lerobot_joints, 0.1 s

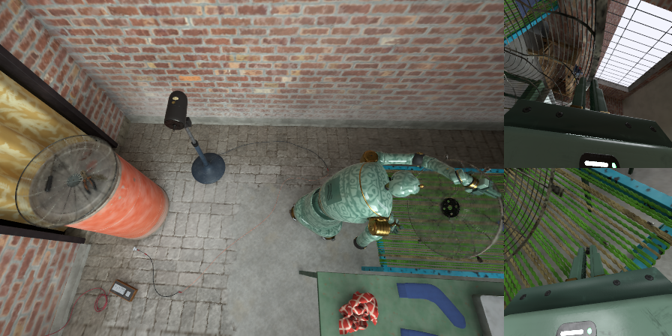R joints 25 16 -42 122 3 -118 -70, 518 -192 505, 60 -41 -69, -56 -83 1, 9. L joints 125 3 -47 84 53 -85 -21, 744 -58 1121, 90 -43 -9, 11 1 99, 9. Torso joints 22. Base. Camera -528 -523 2359, -7 40 -91, 100 8 -4
{"right_j1.pos": 25.3, "right_j2.pos": 15.8, "right_j3.pos": -41.7, "right_j4.pos": 122.1, "right_j5.pos": 3.1, "right_j6.pos": -118.0, "right_j7.pos": -70.4, "right_grip.pos": 8, "left_j1.pos": 125.0, "left_j2.pos": 2.9, "left_j3.pos": -47.3, "left_j4.pos": 84.0, "left_j5.pos": 52.9, "left_j6.pos": -85.0, "left_j7.pos": -21.3, "left_grip.pos": 8, "t1.pos": 21.9, "forward.pos": 0.0, "left.pos": 0.0, "turn_left.pos": 0.0}

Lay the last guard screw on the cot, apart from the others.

{"right_j1.pos": 25.3, "right_j2.pos": 19.9, "right_j3.pos": -38.2, "right_j4.pos": 121.7, "right_j5.pos": 4.8, "right_j6.pos": -114.5, "right_j7.pos": -70.0, "right_grip.pos": 0, "left_j1.pos": 124.9, "left_j2.pos": 3.0, "left_j3.pos": -47.4, "left_j4.pos": 84.2, "left_j5.pos": 52.2, "left_j6.pos": -84.5, "left_j7.pos": -21.6, "left_grip.pos": 0, "t1.pos": 22.3, "forward.pos": 0.1, "left.pos": 0.0, "turn_left.pos": 0.0}
